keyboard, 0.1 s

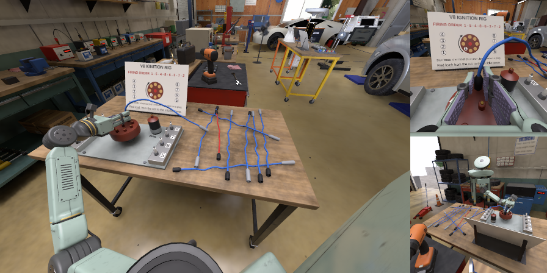R -378 358 554, 34 24 91, 94 -3 -34, 18. Base. Head -29 41. Camera 1352, 0 66 75, 100 0 0

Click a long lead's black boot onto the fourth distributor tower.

> f3 x18
